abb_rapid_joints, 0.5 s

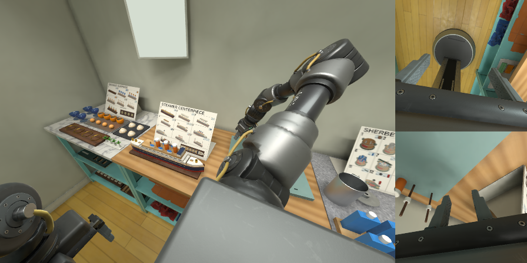R joints 37 127 -89 104 -21 13 -72, 157 -757 144, 30 -15 -94, 44 90 0, 40. L joints 124 -3 -92 123 -67 26 -138, 316 -20 269, 0 0 -100, 0 -100 0, 110. Torso joints 739. Base. Head -63 35. Camera 90 -79 632, 37 -73 -58, -89 -45 0
T_ROB_R: MoveAbsJ [37.5,127.1,-88.6,104.5,-21.3,13.1,-72.4], vmax, fine, tool0;
T_ROB_R: g_MoveTo 39.5;
T_ROB_L: MoveAbsJ [124.3,-3.3,-91.6,123.3,-66.7,26.0,-138.4], vmax, fine, tool0;
T_ROB_L: g_MoveTo 110.0;
Set_torso [739.3];
Set_base [0.0,0.0,0.0];
Set_head [-63.0,35.4];

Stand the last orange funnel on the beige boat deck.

T_ROB_R: MoveAbsJ [41.2,118.6,-99.7,76.3,-16.7,28.2,-73.9], vmax, fine, tool0;
Set_base [0.0,0.3,0.0];
